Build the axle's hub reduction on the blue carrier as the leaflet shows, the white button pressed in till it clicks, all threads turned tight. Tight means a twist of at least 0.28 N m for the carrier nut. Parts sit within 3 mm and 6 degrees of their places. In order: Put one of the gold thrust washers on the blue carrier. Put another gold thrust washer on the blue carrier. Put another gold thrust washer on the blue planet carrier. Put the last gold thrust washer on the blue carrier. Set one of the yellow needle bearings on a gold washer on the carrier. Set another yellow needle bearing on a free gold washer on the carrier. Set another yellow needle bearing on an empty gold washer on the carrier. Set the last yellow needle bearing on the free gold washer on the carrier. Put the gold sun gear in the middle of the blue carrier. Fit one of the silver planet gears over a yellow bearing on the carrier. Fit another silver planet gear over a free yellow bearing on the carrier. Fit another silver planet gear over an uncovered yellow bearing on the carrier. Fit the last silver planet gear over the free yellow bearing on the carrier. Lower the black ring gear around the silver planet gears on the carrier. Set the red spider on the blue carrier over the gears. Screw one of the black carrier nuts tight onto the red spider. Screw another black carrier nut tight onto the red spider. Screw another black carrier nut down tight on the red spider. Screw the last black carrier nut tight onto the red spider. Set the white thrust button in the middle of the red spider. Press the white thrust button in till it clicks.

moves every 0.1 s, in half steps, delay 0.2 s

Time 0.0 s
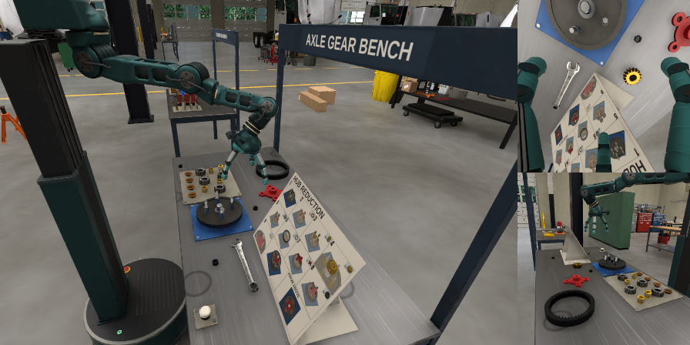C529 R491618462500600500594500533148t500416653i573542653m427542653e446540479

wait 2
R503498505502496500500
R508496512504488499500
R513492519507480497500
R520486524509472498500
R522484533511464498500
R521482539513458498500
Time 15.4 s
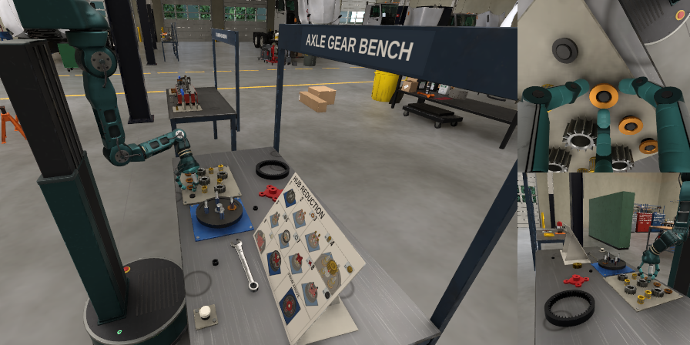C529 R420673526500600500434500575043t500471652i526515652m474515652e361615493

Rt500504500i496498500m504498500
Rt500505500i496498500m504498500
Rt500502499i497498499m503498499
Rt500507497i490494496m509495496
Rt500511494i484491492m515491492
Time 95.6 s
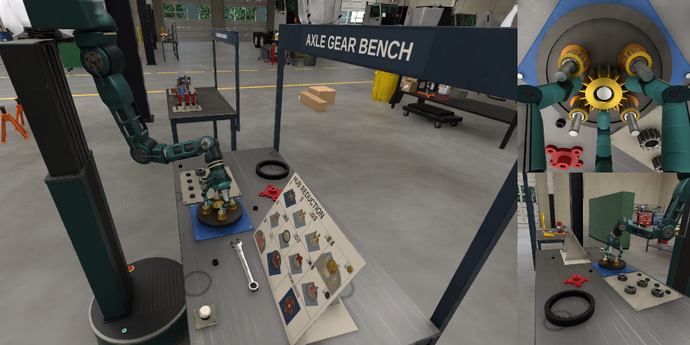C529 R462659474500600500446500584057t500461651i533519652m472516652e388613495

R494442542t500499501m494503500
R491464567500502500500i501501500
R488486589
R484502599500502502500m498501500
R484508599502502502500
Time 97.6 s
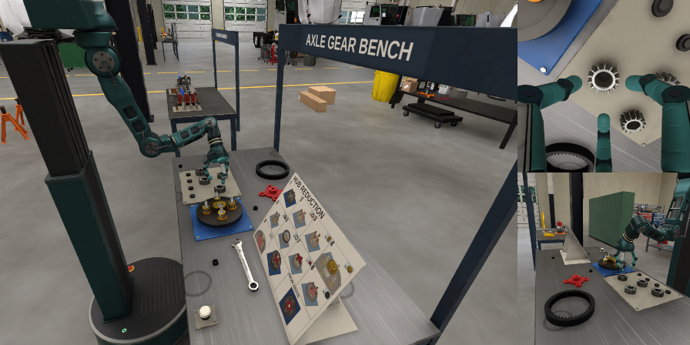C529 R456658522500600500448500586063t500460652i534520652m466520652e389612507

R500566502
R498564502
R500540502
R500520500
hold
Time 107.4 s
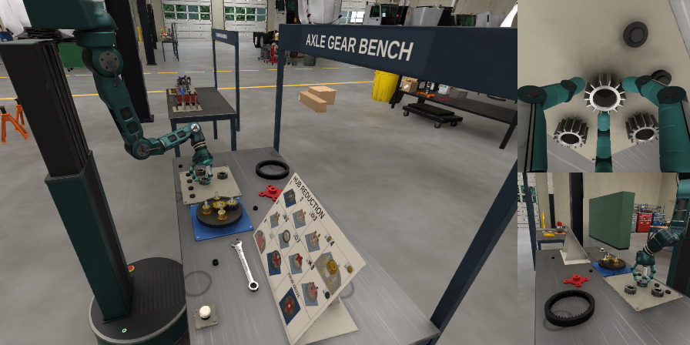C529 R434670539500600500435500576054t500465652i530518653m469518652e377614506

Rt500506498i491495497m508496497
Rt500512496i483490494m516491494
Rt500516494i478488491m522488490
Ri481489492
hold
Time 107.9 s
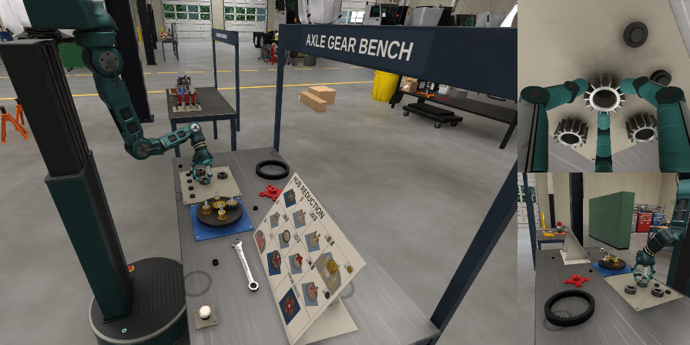C529 R434670539500600500435500576047t500469652i527515652m471517652e376614506

Ri484491493m521488491
Rt500511496i484492493
Ri484492493
Ri484492493
Ri484492493
Ri483493493
Ri483493493
R500496500i483493493
R500474498i483494493
R504452493i483494493
R515444468500494500500i483494493
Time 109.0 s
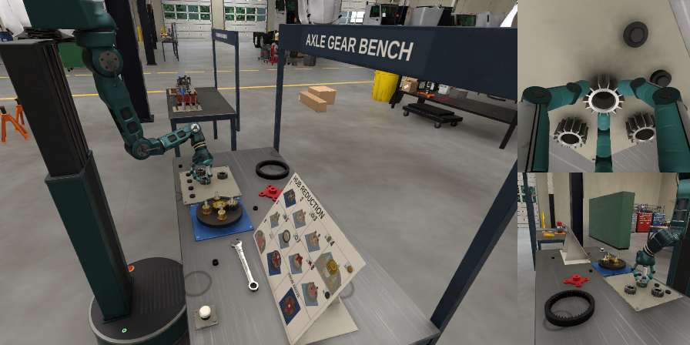C529 R434670539500600500435500576044t500472651i524514651m470517652e376614506

R524446444500486500500i483494493
R529452426500482500500i483495493
R535458419500480500500i483495494m522487491
R537462416500480500500i482495494
R537464416500480500500t499511496i482496494
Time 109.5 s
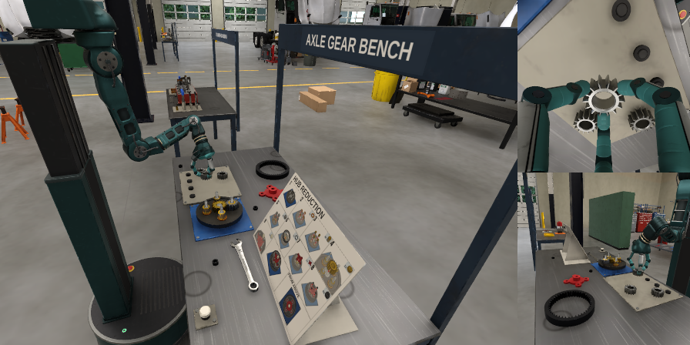C529 R439657529500600500429500571044t500472651i524514651m470517652e375615502

R535464415498480498500t499511496i482496493
R535464417498480498500t499511496i482496493
R536470413498480500500i482496493
R538476412500480500500t499510496i482496493m522487490
R538484412500480500500t499510496i482497493
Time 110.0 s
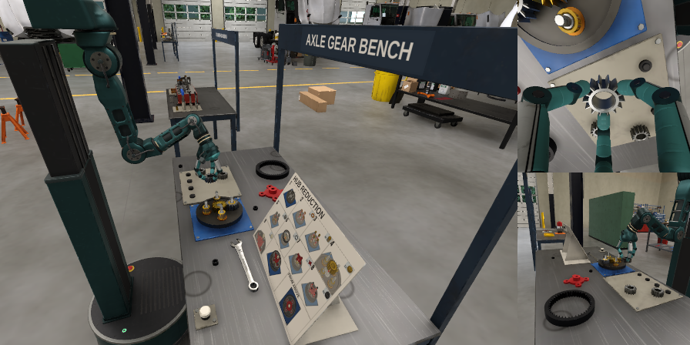C529 R450646504500600500416500555044t500472651i524514652m470517652e377615498

R537492418498482500500t499510496i482497493m522487490
R523496447498488498500t499510496i482497493m522487490
Rt499510496i483497493m522487490
Rt499510496i483498494m522487490
Rt499510496i483498494m522487490
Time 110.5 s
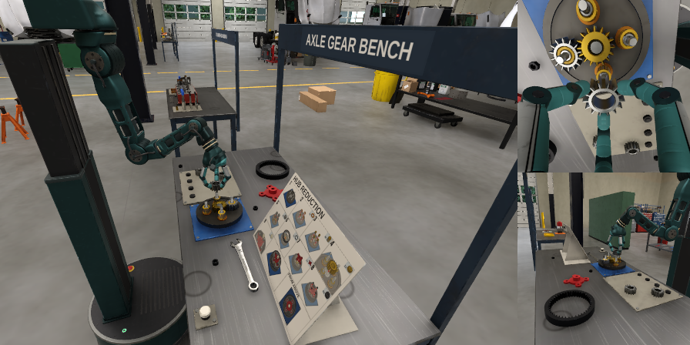C529 R458644485500600501409500542044t500472651i524514651m470517652e382614495

Rt499510496i483498494m522487490
Rt499510497i483498494m522487490
R500514498500500502500t499510497i483499494m522486490
R500542500t499510497i483499494
R498554500502500502500t499510496i483499494
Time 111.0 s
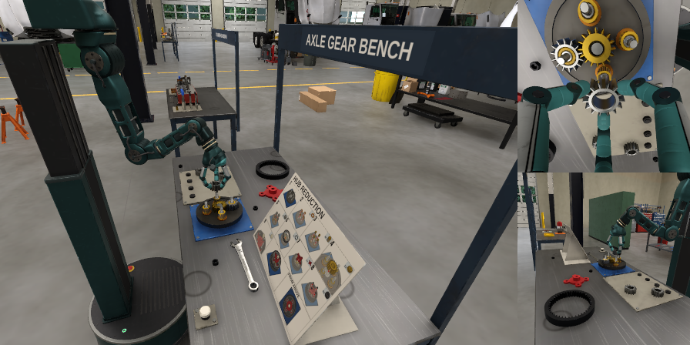C529 R458644485500600500409500542044t500472651i524514651m470517652e382614496

R498548502t499510496i483499494m522486490
R500538500500502500500t499509497i483499495m522486490
R500534500t499509497i483500495m522486490
R500524500500500500500t499505498i492499498m512493496
R498510500t500501500i499500500m500500501
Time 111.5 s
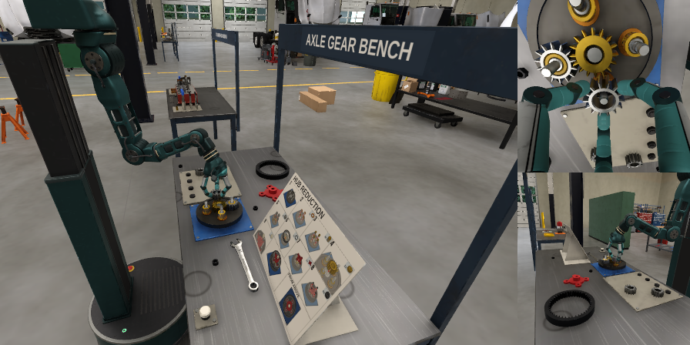C529 R458657485498600500409498542044t500472651i524514652m470517652e378614496

Rt500499500i501500500m499500500
Rt500498500i501501500m499500500
R500500500t500498500i502501499m499500499
Rt500497500i502501499m499501499
Rt500497500m499501500
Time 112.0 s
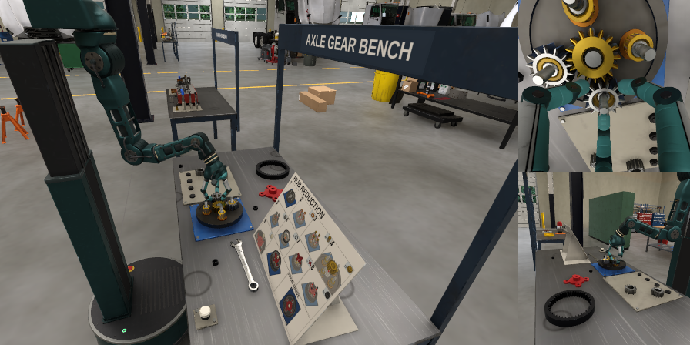C529 R458659485499600500409499542048t500471651i526515652m468518653e378614496

Rm501500500
Rt500498500i501501500m502499500
Rt500498501i503502501
Rt500497501
Ri503502501
hold
Rt500499500
hold
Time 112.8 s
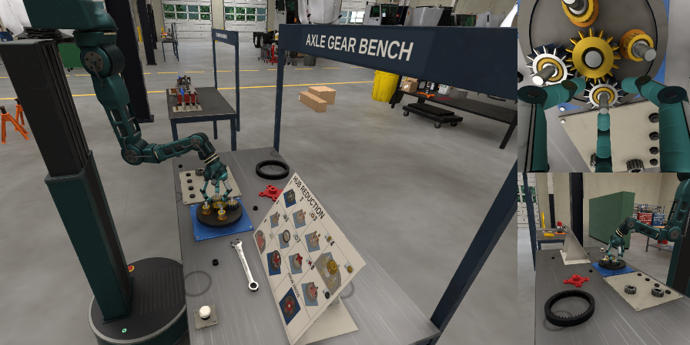C529 R458659485499600500409499542055t500464652i531518652m469518652e378614496

hold
R499468504
R499440514t500497500i503502500m497502500
R499442545t500496500i504502500m496502500
R497464577t500496500
R496486599
R497502607
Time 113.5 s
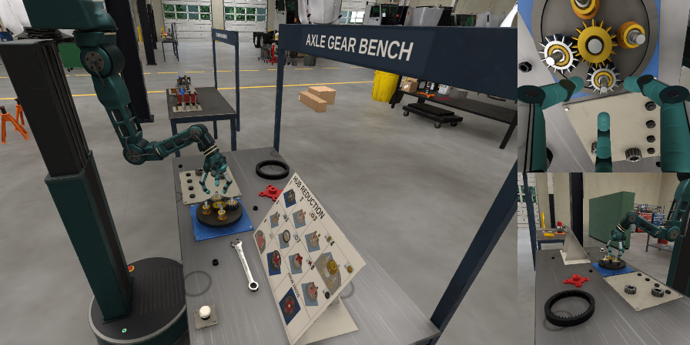C529 R457649491499600500409499542061t500461652i534519652m466519652e380614497

R496514609500502500500
R497520607
R497522607
R495522607
R495520607
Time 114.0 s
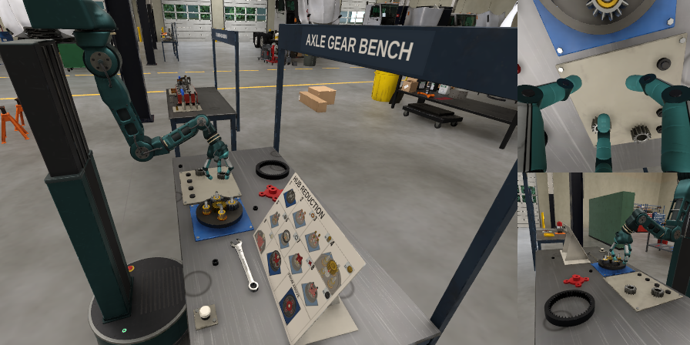C529 R456651520499600500410499543064t500460652i535520652m465520652e384613504

R496520609500500498500
R496522609
R496520599
R498512561502502500500
R498504520
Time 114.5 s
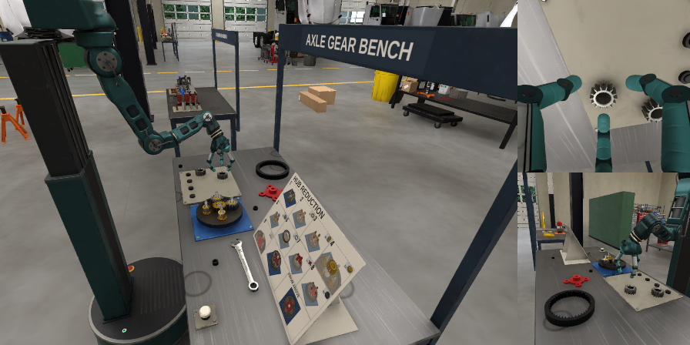C529 R455656547500600499410500543064t500460652i535520652m465520652e389610514

R498500500
hold
hold
hold
R500534498
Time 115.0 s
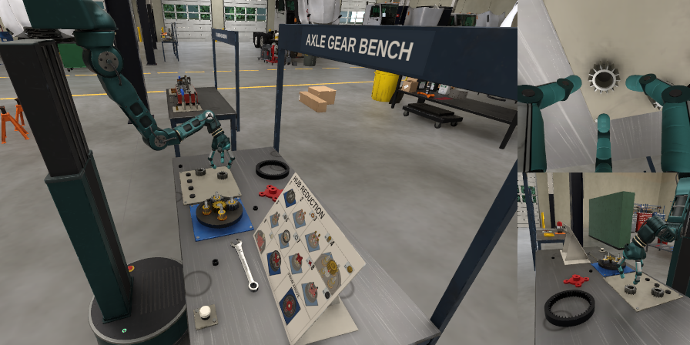C529 R455658554500600500410500544064t500460652i535520652m465520652e391609518

R501564496500498500500
R499562496
R500540498
R500520500
hold
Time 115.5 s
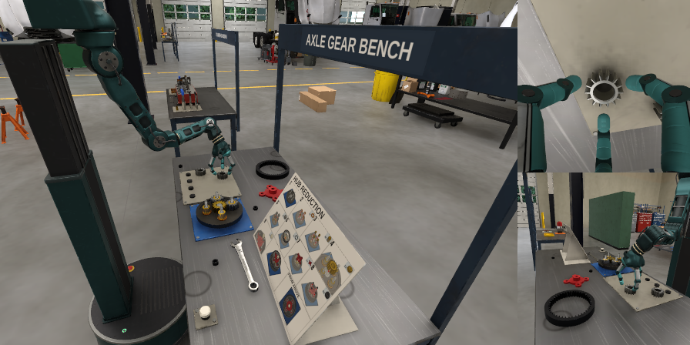C529 R455669554499600500410499543064t500460652i535520652m465520652e390609517

hold
Rt500503500i498499500m502499500
Rt500505500i496498500m504498500
hold
Rt500505500i496498500m504498500
Rt500505500i496498500m504498500
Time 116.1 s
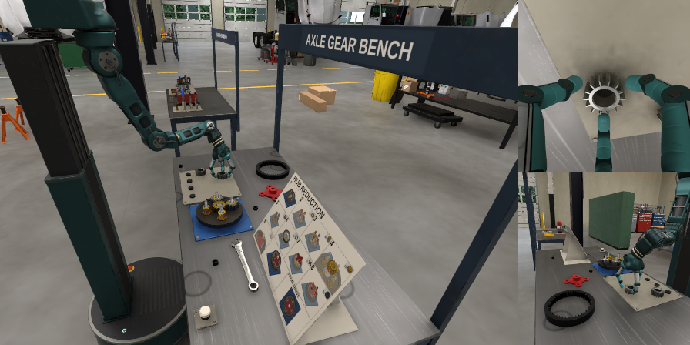C529 R455670554500600500410500543059t500463652i533519652m467519652e390609517

Rt500505500i496498500m504498500
Rt500502500i496498500m504498500
Rt500503499i496498499m504498499
Rt500509497i488493496m512493496
Rt500516494i481489492m519489492
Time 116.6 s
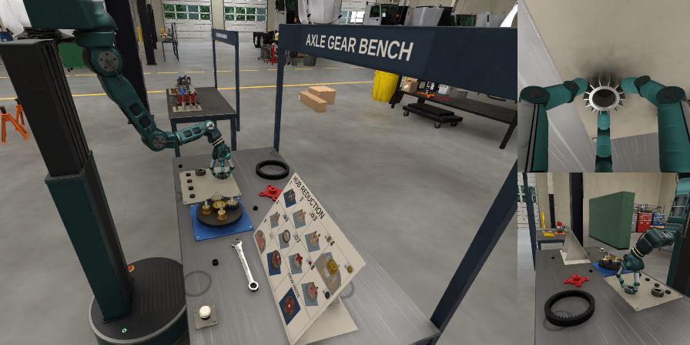C529 R455670554500600500410500543051t500467653i529517653m470517653e390609517

Rt500517494i480489492m521488491
Ri483490492m522487490
Rt500514495i484491493
Ri485492493m521487491
Ri485492494
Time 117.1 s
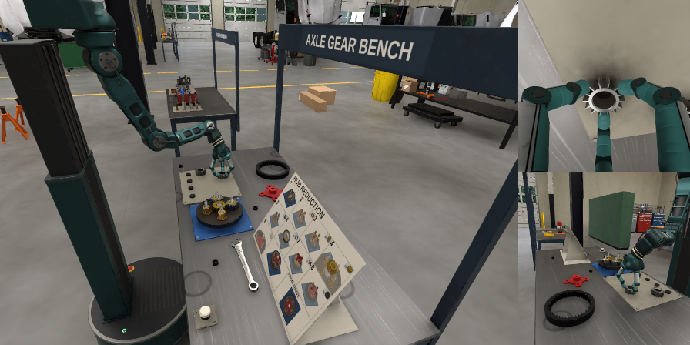C529 R455670554500600500410500543044t500472651i524514651m470517652e390609517

hold
Ri485493494m521487491
Ri485493494m521487491
Ri485493494m521487491
R500494500i485493494m521487491
R498474498t500511496i485494494m521487491
R498450489i484494494m521487491
R498444461500504500500i484494494m521486491
R496448430500506500500i484495494m521486491
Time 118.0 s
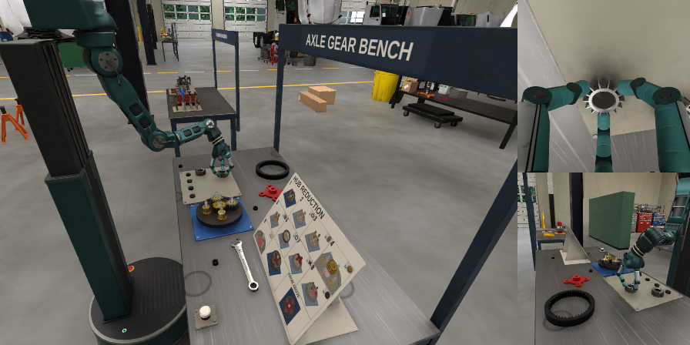C529 R455667554500600500410500543044t500472651i524514651m470517652e390609517

R494458409500506500500i484495494m521486491
R493464403500506500500i484495494m521486491
R493468403500508500500i486497495m521486491
R493468403498508500500t499510496i487498495m521486490
R493470403498506500500t499510496i487498495m521486490
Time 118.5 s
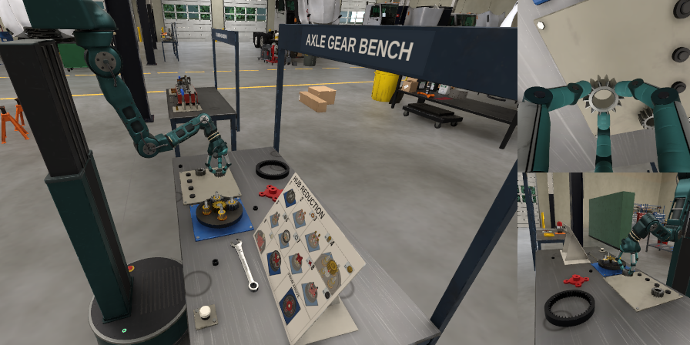C529 R453655533500600501412500548041t500473651i522513651m470517652e384613508

R493470403498506500500t499510496i487498495m521486490
R493470403500508500500t499510496i487499495m521486490
R493470403500508502500t499510496i487499495m521485490
R493476401498506502500t499510496i487499495m521485490
R494484399498506500500t499510496i488499495m521485490
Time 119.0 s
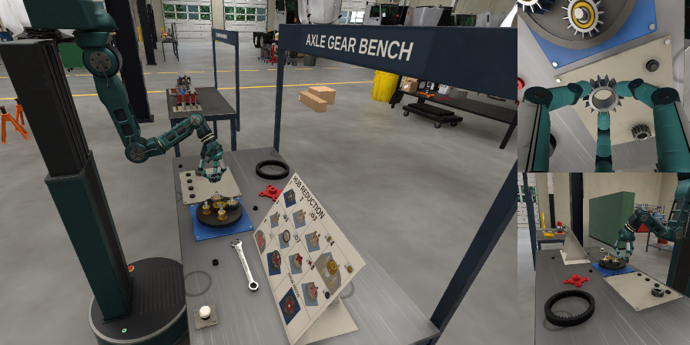C529 R451646504500600501416500554041t500473651i522513651m470517652e378614499

R494492399498508500500t499510496i488500495m521485490
R494496399498508500500t499510496i488500496m521485490
R492498396500506500500t499510496i488500496m521485490
R493498403500506500500t499510496i488500496m521485490
R496498440t499510496i488501496m521485490
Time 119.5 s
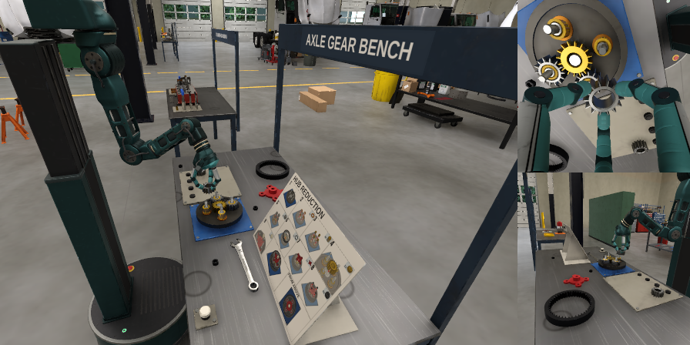C529 R450644479500600500419500559041t500473651i522513650m470517652e376615496

Rt499509496i489501496m521485489
Rt499509496i489501496m521485489
Rt499509497i489502497m521484490
Rt499509497i489502497m521484490
Rt499509497i489502497m521484490
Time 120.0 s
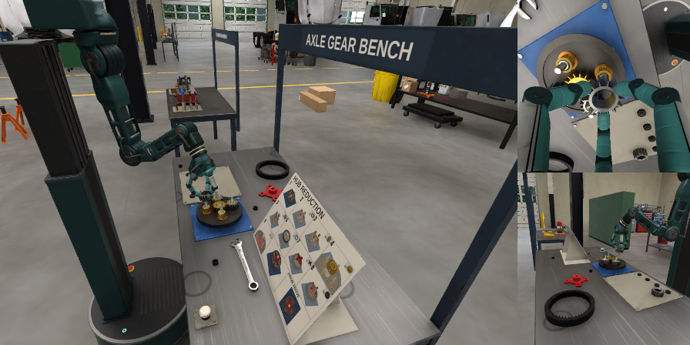C529 R449644469500600500421500561041t500473651i522513650m470517652e377615494

R500508498500506500500t499509496i489503497m521484490
R500522498500514500500t499509496i489503497m521484490
R498536498500514500500t499509496i489503497m521484490
R500542500t499509496i489503497m521484490
R500542500t499509497i488504497m520483490
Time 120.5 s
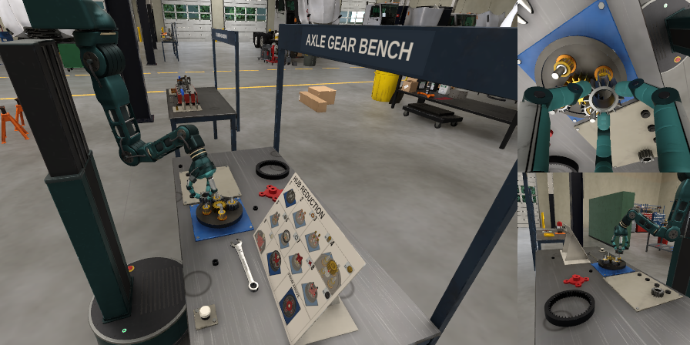C529 R449647468500600500425500566041t500473651i522513650m470517652e377615494

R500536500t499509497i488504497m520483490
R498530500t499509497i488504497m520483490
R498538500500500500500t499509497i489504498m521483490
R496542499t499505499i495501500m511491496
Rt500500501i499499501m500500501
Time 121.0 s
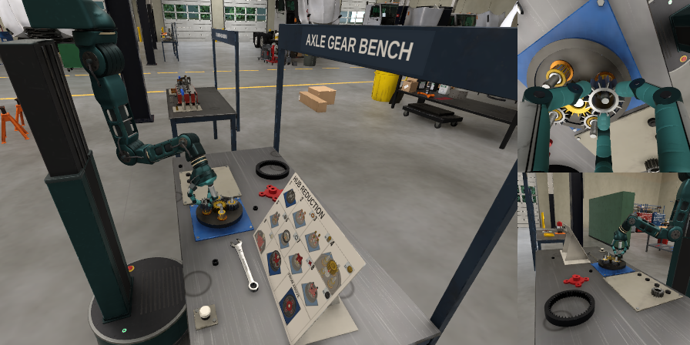C529 R450654468501600500426501567042t500473651i522513649m470517652e374615495

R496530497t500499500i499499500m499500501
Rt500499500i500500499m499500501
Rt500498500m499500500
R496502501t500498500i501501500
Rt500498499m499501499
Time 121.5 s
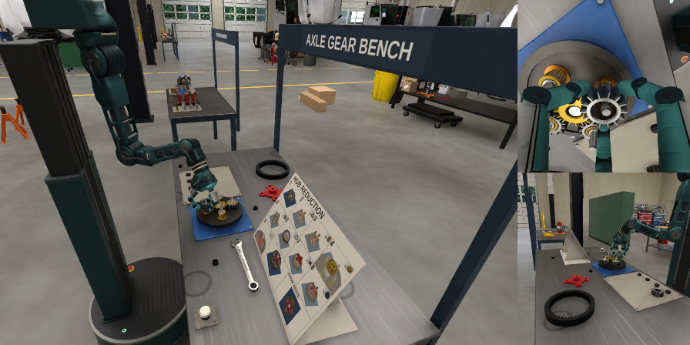C529 R450659468500600500426500567047t500471651i525514650m468519652e373615495

hold
hold
Rt500498500i501501500m501500500
Rm502499500
Rm503498500
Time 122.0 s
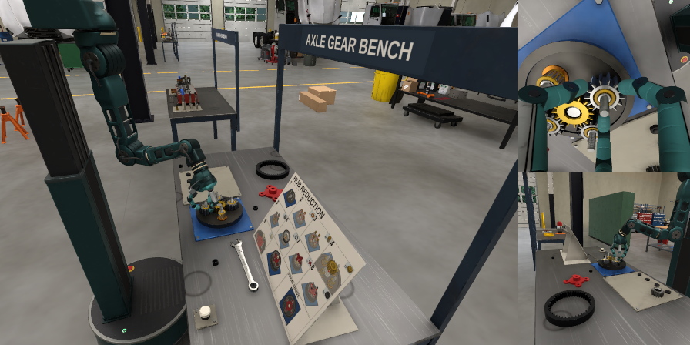C529 R449660468500600500426500567051t500468651i526515650m466519651e373615495

Rt500498501i502501501m502499501
Ri503502502
Rt500498501
R500484500t500498501
R500456502i501501500
R496440520500498500500t500495500i505503500m496502500
R489446547500496500500
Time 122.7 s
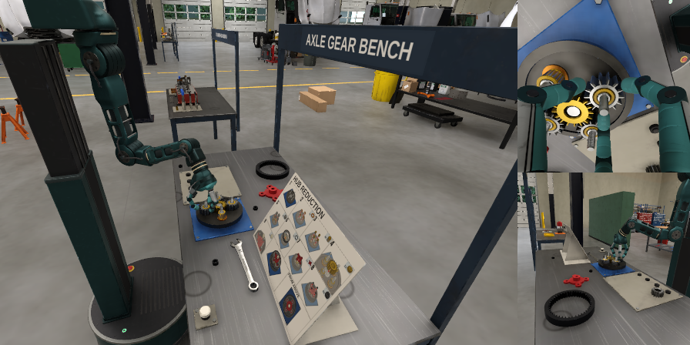C529 R449657468500600500426500567054t500465652i530517652m469518652e374615495

R482464572500494500500t500496500
R476486591500494502500
R474500599500492502500
R474506599502492500500
R474508599502492500500
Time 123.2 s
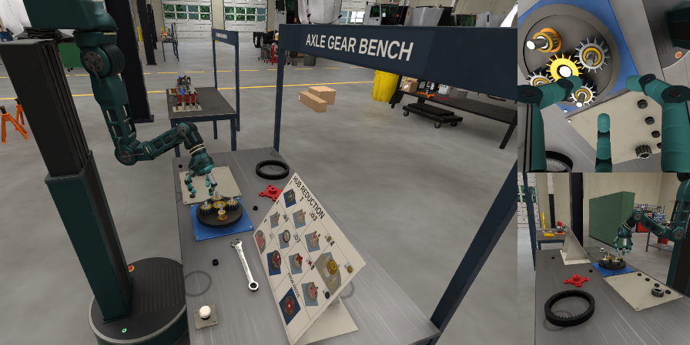C529 R445647485500600499423501563064t500460652i534520652m465520652e369615496

R476512599502492500500
R476514599502492500500
R474514599502492500500
R476514599502494500500
R476516599502494502500
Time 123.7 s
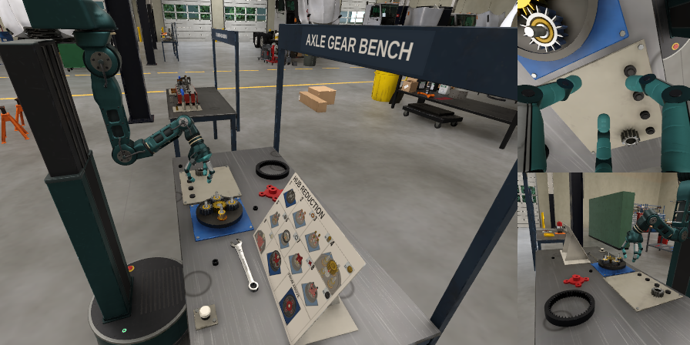C529 R438650509500600499418501558064t500460652i534520652m465520652e367615496

R476516599502492502500
R476514599502492500500
R474514599502492500500
R474516599502492500500
R476516599502492500500
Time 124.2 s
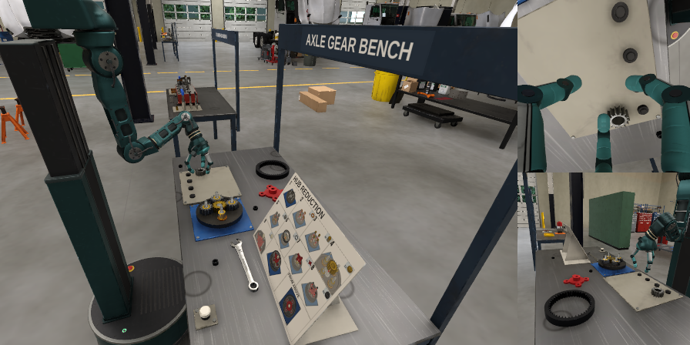C529 R431654539500600500414501552064t500460652i534520652m465520652e373615503

R476514599500492502500
R480510578500494502500
R491504537502496500500
hold
hold
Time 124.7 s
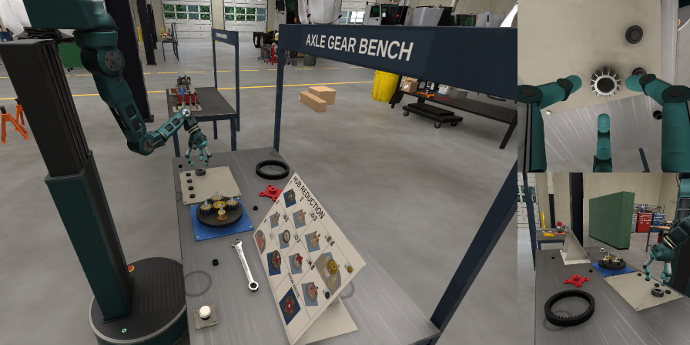C529 R425658562500600499411501546064t500460652i534520652m465520652e377613514

R500500498
R500506500500508500500
R500518500500520500500
R502526500500528500500
R502530500500530500500
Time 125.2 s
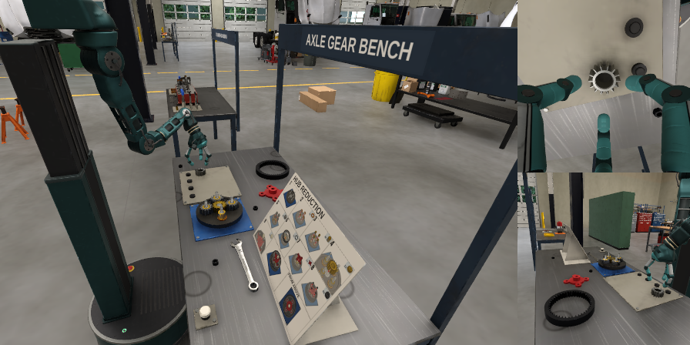C529 R425659562500600500413500550064t500460652i534520652m465520652e377612515

R500530500500528500500
R500528498500522500500
R500526500500514500500
R500528500
R500522500
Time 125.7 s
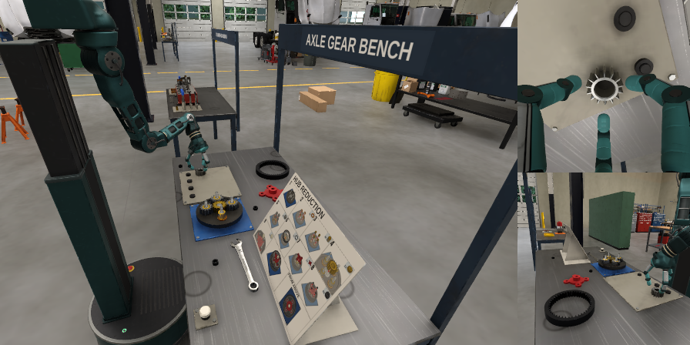C529 R425666562500600500427500569064t500460652i534520652m465520652e379612517

hold
hold
Rt500502500i498499500m502499500
Rt500505500i496498500m504497500
hold
Rt500505500i496498500m504497500
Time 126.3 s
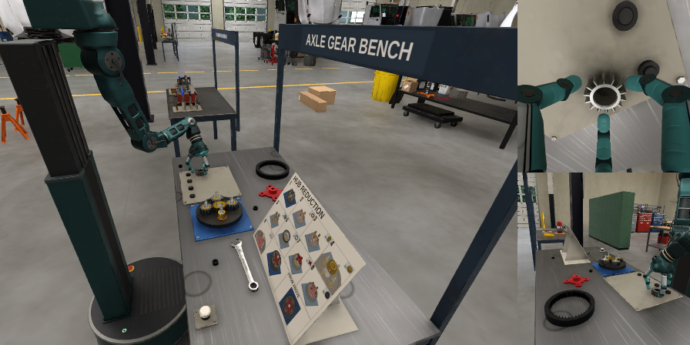C529 R425670562500600500428500570064t500460652i534520652m465520652e379612518

Rt500504500i496498500m504498500
Rt500504500m504498500
Rt500504500i501500500m504498500
Rt500503499i496498499m505497499
Rt500509497i487493496m512493495
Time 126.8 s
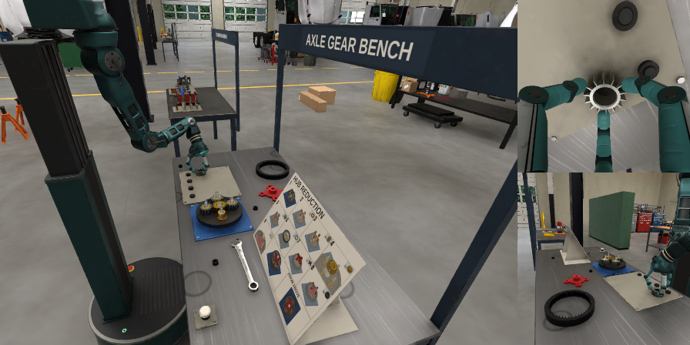C529 R425670562500600500428500570051t500467653i530517652m471517653e379612517

Rt500514495i479488492m519489492
Rt500515495i478487491m519489492
Rt500514495m517491493
hold
Ri479488491m515492493
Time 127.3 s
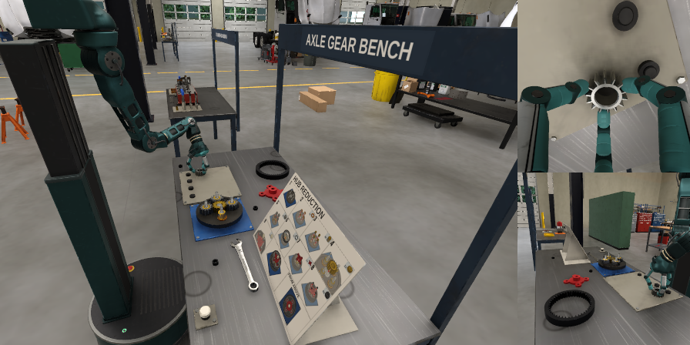C529 R425670562500600500428500570044t500472651i530517652m476514651e379612518

Rt500511496m515492493
Rm516493493
Ri479487491m515493494
Rm516493494
Ri479487491m516493494
R500496498i479487491m516494494
R501474496i479487491m516494493
R504450489500502500500i479487491m516494493
R516446462500506500500i479487491m516495493
R527452434500508500500i479487491m516495494
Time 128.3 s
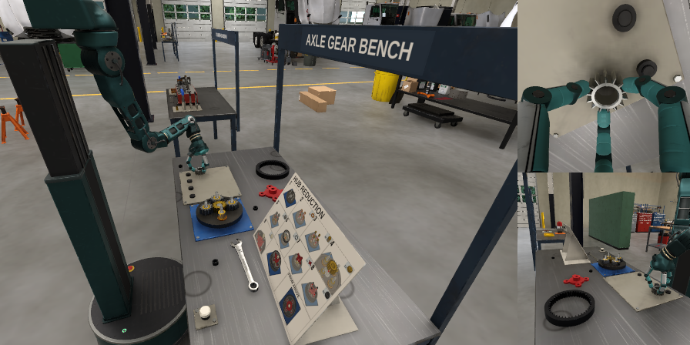C529 R426665561500600500429500570044t500472651i530517652m476514651e379612517

R533462415500510500500i479487491m516495494
R537470407500512500500i479487491m517496494
R539474406500512500500i479487491m517496494
R539474408498512500500i479487491m517496494
R537474407498512500500t501510496i479487491m517496494
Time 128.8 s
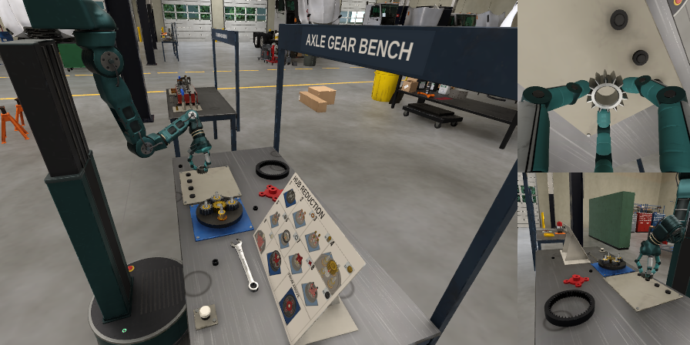C529 R434655540500600501436499577044t500472651i530517652m476514651e378614507

R537472407498512500500t501510496i479487490m517497493
R539472408498512500500t501510496i479486490m517497494
R539474408498510500500t501510496i479486490m517497494
R539474408500510498500t501510496i479486490m516497494
R539476408500512498500t501510496i479486490m516498494
